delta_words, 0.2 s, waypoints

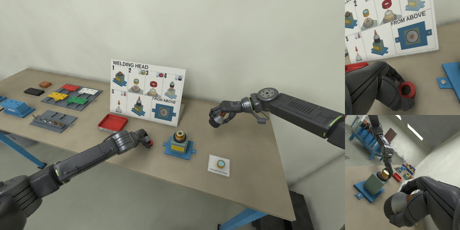R 197 460 427, -40 92 6, -90 -40 14, 45, tips 13 9 105, 20 66 105, 6 67 106, -9 36 47, -18 35 42. L -120 590 400, 38 92 7, 19 0 -98, 25, tips 13 -11 105, 12 -60 105, 5 -38 53, -8 -35 47, -18 -35 43. Base. Head -6 45. Camera 603, 0 71 70, 100 0 0

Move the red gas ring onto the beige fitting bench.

R right 1 tipaway 0 close 14t503522497i499490498m500489498r501499501l501499501 L right 0 tipaway 0 open 6t500505500i500493500m500501501r500500501l500500501 B501500500
